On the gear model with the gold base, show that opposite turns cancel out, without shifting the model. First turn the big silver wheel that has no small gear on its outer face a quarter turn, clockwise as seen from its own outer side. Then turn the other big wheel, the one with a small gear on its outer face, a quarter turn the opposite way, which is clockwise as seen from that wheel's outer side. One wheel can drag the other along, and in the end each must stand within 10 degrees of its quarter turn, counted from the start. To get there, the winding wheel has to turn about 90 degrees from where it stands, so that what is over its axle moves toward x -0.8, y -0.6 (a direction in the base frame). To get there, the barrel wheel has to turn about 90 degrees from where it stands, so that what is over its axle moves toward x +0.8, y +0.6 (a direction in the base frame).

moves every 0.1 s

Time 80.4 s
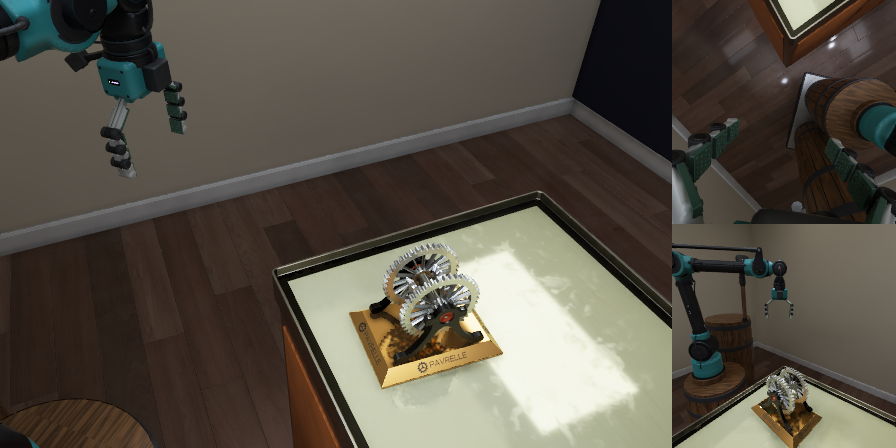C542 R428617425500600500464500407116

R499499500
R503498498
R509497496
R518496493
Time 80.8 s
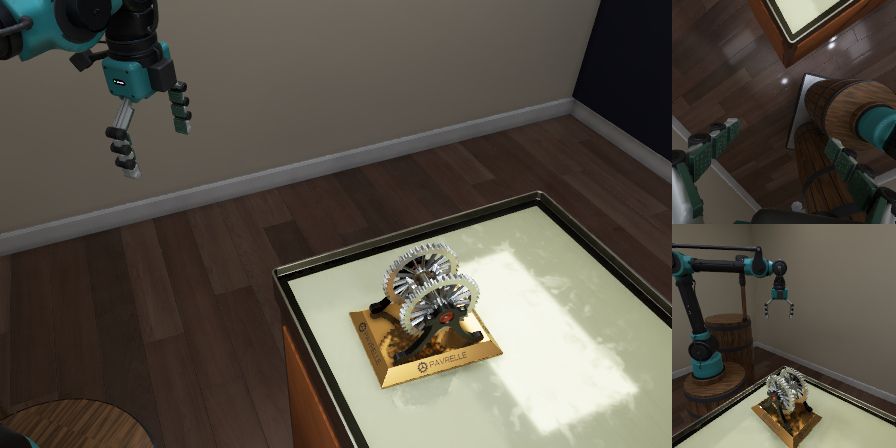C542 R431616424500600500464500407116

R528494490
R537492487
R543491485499500499494
R547491483
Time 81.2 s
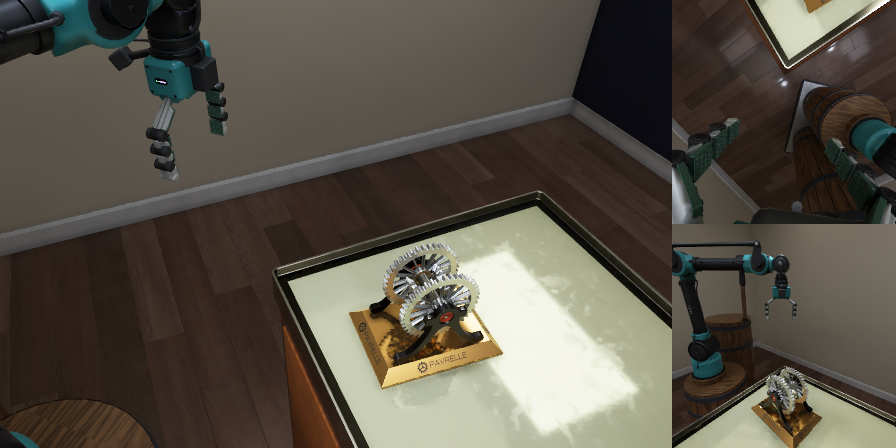C542 R448613418500600500464500407116

R549491482499500498487
R549491482
R549491483499500498491
R549492483498500498500
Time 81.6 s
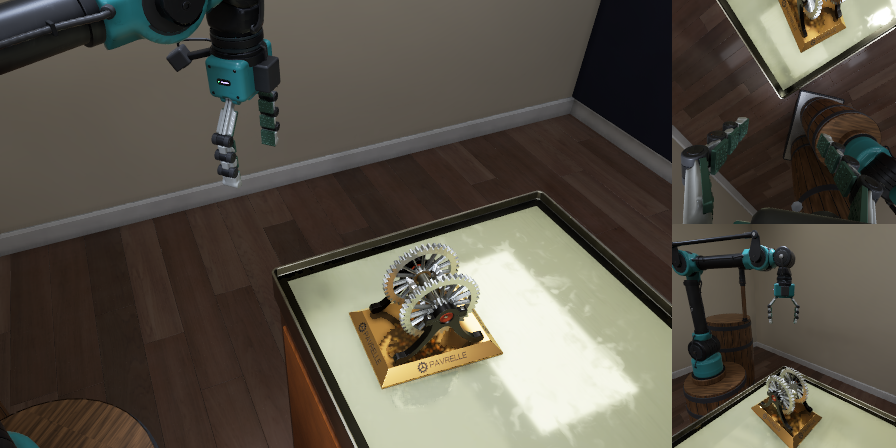C542 R469610411501600499464499407096

R550493483498500498489
R550493482498500498500
R549493482498500498487
R549494482498500498500
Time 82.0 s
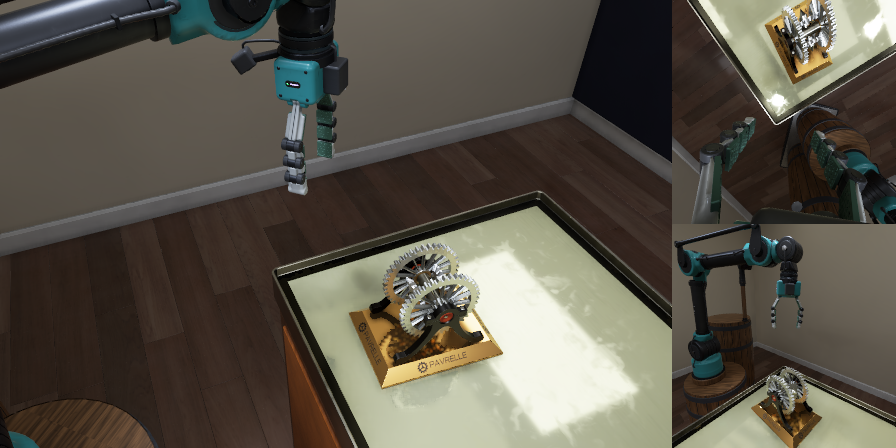C542 R491608404502600497464498407078

R550495482498500497485
R550497481
R549498481498501497487
R549500481497501497500
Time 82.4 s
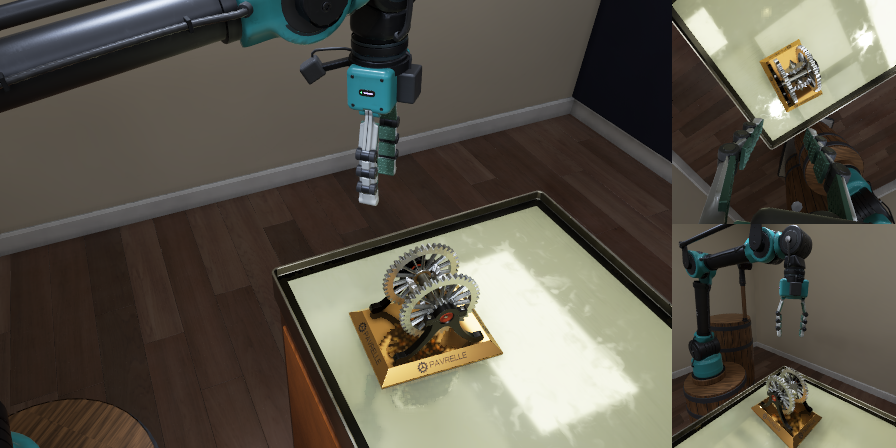C542 R513607396504600495464497407060

R548502482497500497500
R545506482
R540510483498500497500
R531515486497500497500
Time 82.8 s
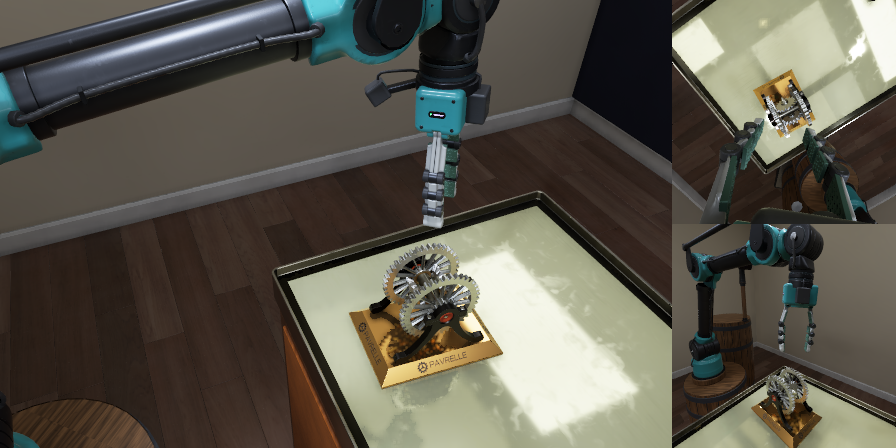C542 R531611389507599492463495407060

R519518490
R509515494498500498500
R502509497
R499505499
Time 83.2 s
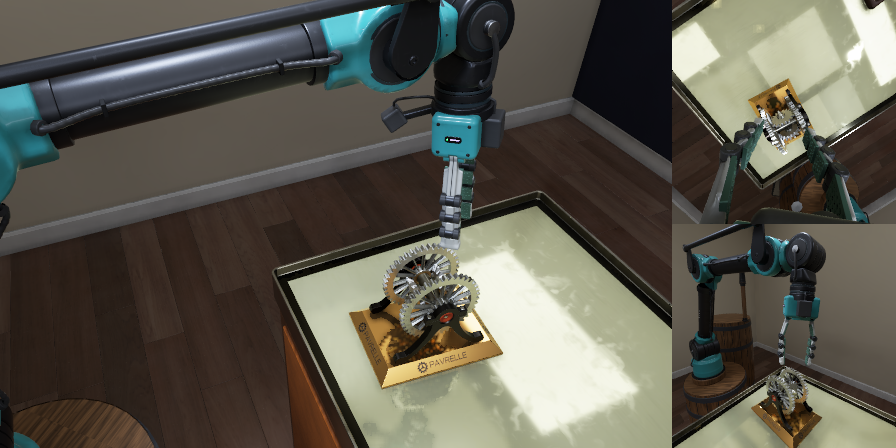C542 R536617387509599489463493407060

R499502499
R499500499
R499500499
hold
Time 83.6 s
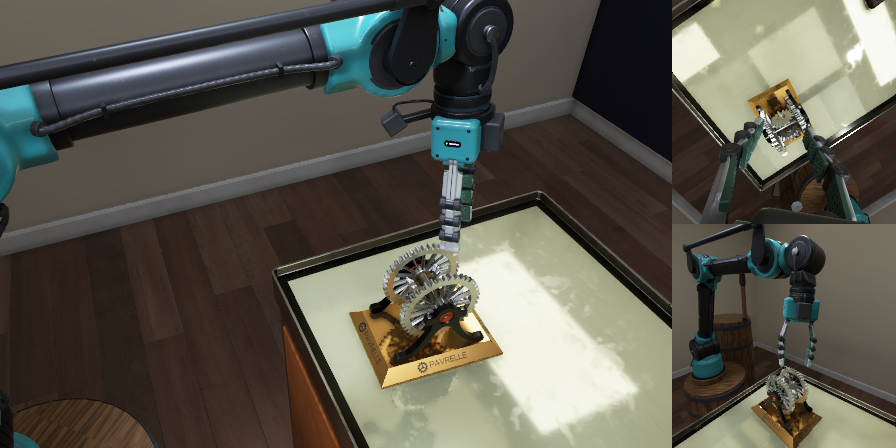C542 R536618387509599489463493407060

hold
hold
hold
R498498499
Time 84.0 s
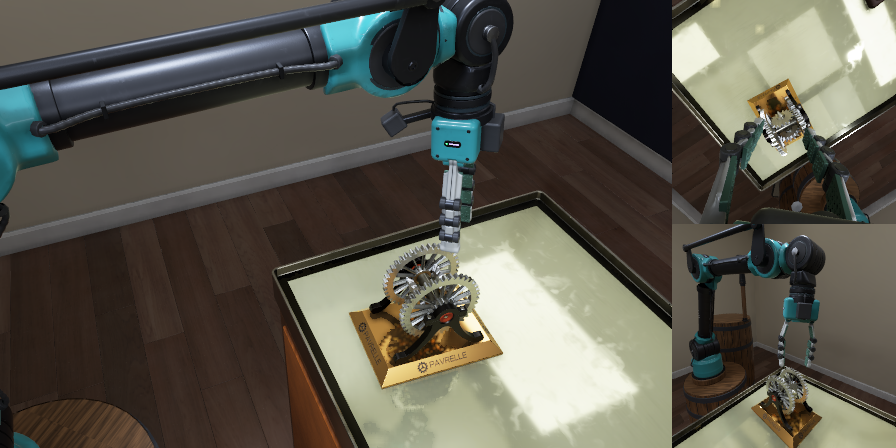C542 R536618387509599489463493407060

R497497499
hold
hold
R499498499
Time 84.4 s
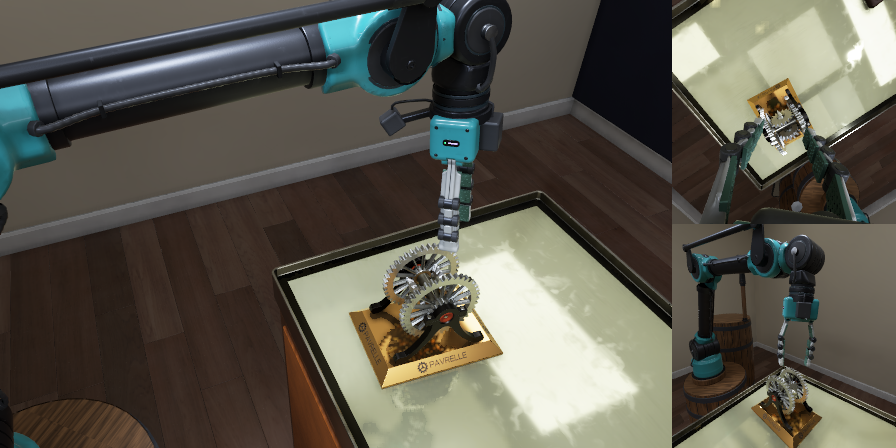C542 R535618387509599489463493407060

hold
R498499499
R497504498
R496510498
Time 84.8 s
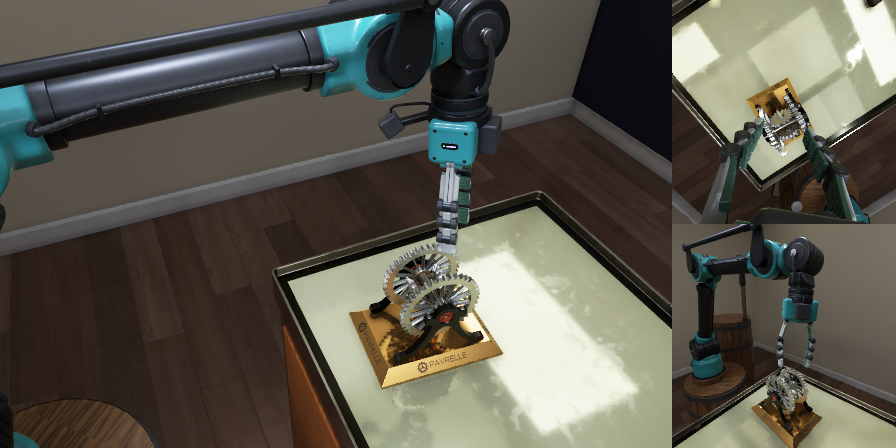C542 R535619387509599489463493407060

R494516497501499500500
R493520497
R495517497
R497511499
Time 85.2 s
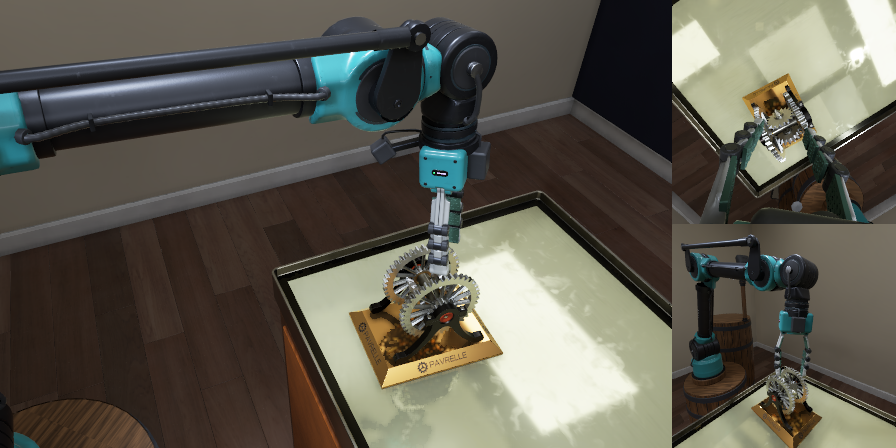C542 R533627386509599490464494407060

R498507499
R498504499
R498502499501498499500
R497502498502495499500
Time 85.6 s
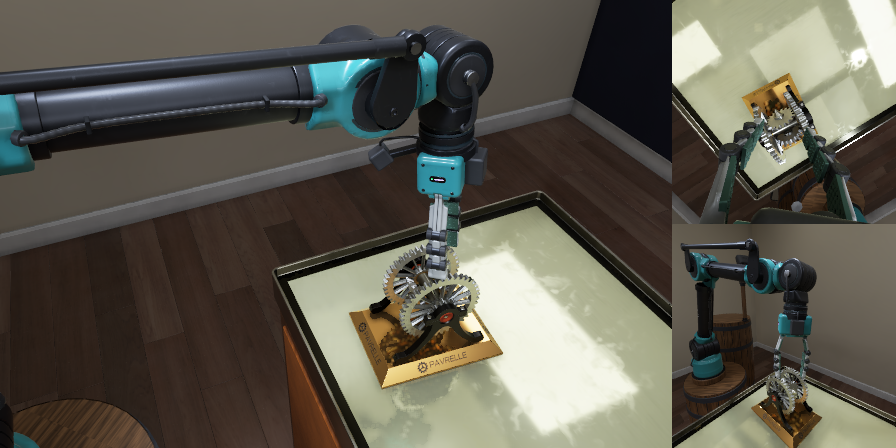C542 R532629386510599491466495406060

R497501498502493499500
R496501498502490498500
R495501497503487498500
R495501497504484498500
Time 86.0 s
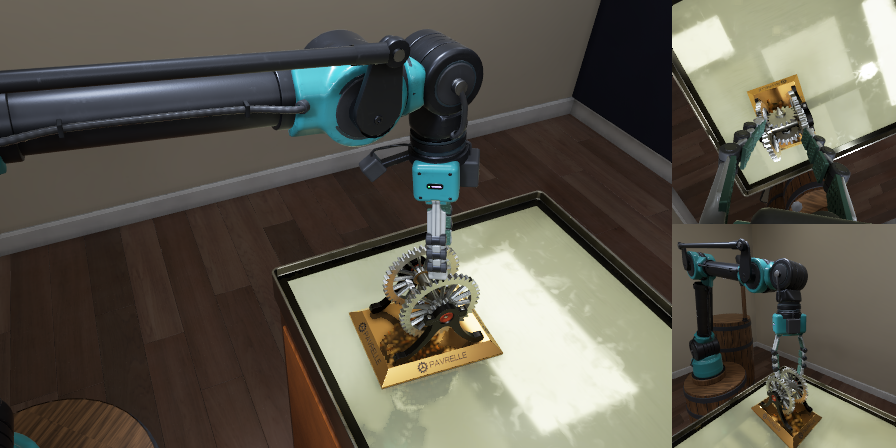C542 R531628385513599498481501402060

R495501497503483498500
R495501497502482498500
R495501498501481499500
R494501498500481499500
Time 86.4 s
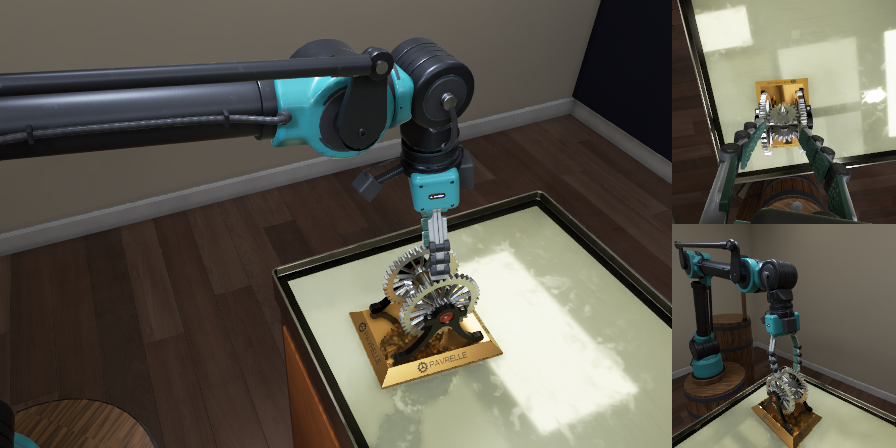C542 R529628384515599505508504400059

R494501498499482499500
R494502498498482499500
R494502498497482499500
R494502498497482499500
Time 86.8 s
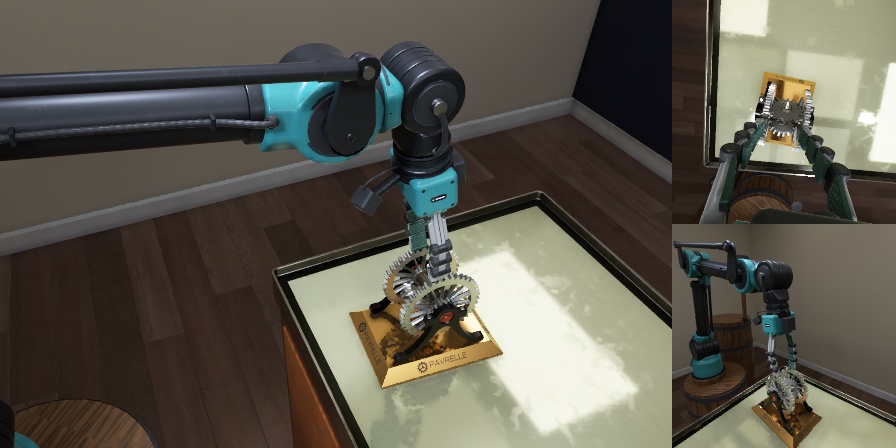C542 R527629383515599506534501406059

R495502498496481499500
R495502498496481499500
R494503498495482498500
R494503498495483497500
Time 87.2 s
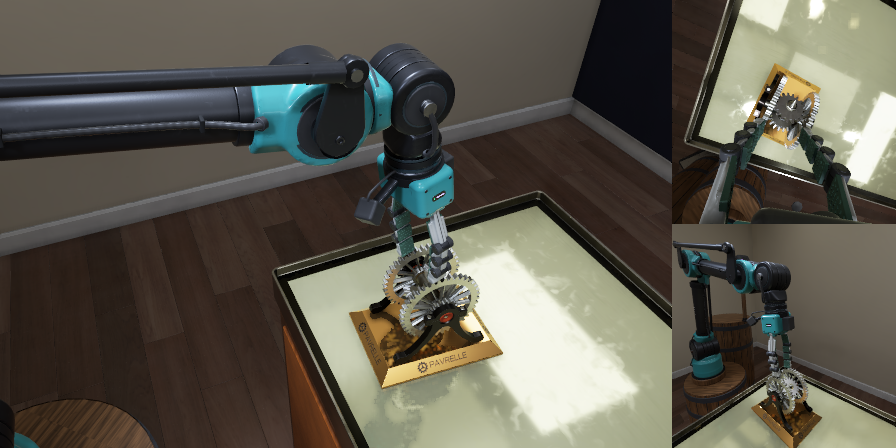C542 R524629382516599504558494419059

R495503499494483497500
R495503499494483496500
R495503500494484495500
R495503500494486495500
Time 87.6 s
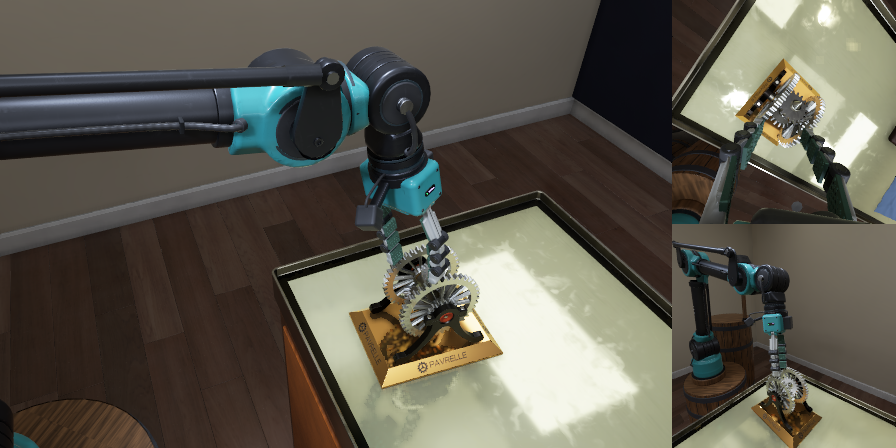C542 R522630382522597500574483435060

R496503500495488495500
R497503500496491496500
R498503500497493497500
R499502500498495498500
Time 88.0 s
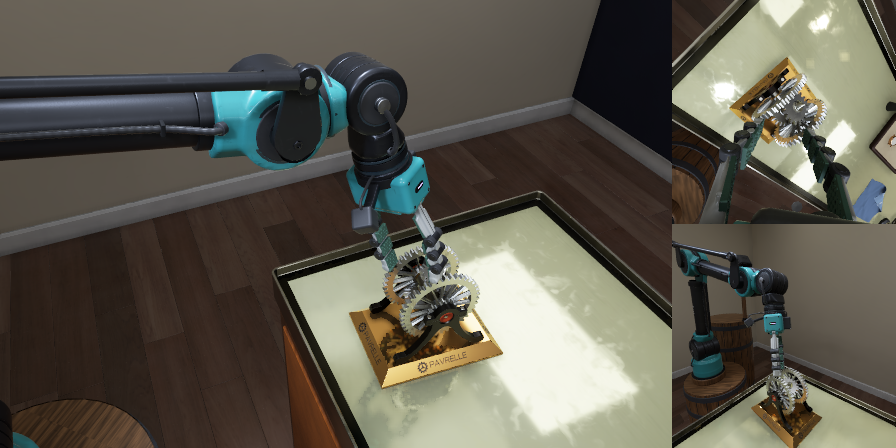C542 R521631381529596497580474446060

R499500500
R499498500
R497495500
R496493499
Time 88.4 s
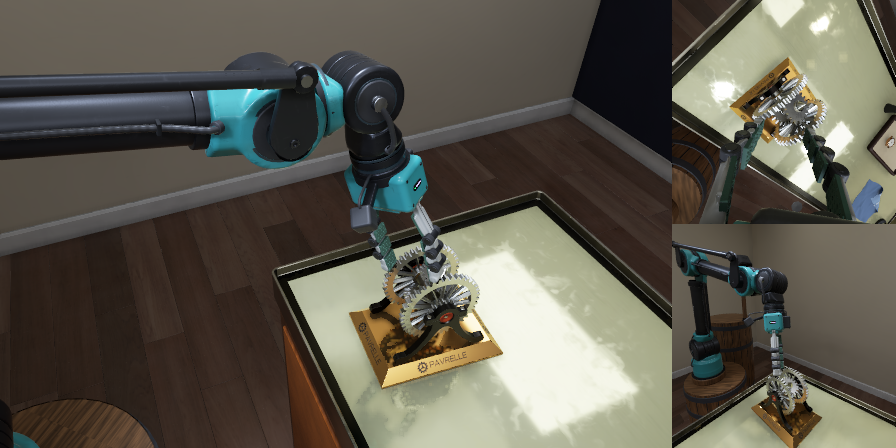C542 R521630381529596497581474447060

R495492499501502500500
R496492499502506500500
R497493499503511500500
R497495499505516499500
